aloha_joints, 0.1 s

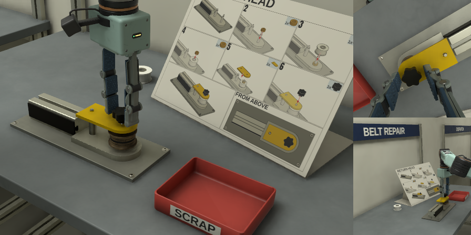R joints 130 -67 80 105 66 93 134, 483 -49 102, 1 0 -100, 21 98 0, 48. Torso joints 286. Camera -69 -547 504, 72 49 -49, 58 -81 5
[2.270, -1.169, 1.393, 1.830, 1.145, 1.619, 2.345, 0.35, 0.286]

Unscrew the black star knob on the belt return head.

[2.270, -1.170, 1.391, 1.831, 1.147, 1.621, 2.362, 0.35, 0.286]
